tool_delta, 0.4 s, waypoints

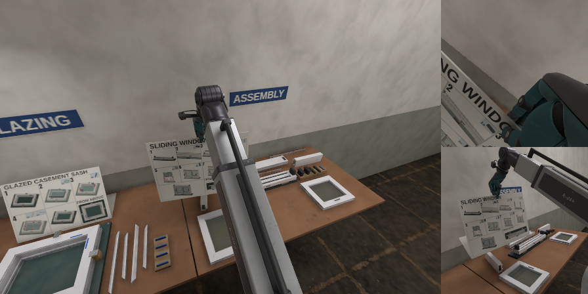R -82 379 608, 2 100 -4, -33 4 94, 0, tips 16 38 121, 22 51 120, 6 48 122, -8 28 65, -17 31 56. Base. Head -19 35. Camera 892, 0 57 82, 100 0 0

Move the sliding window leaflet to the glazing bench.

R531506489500501500500t502535480i496483492m497477483r500500498l500500501 B500499500
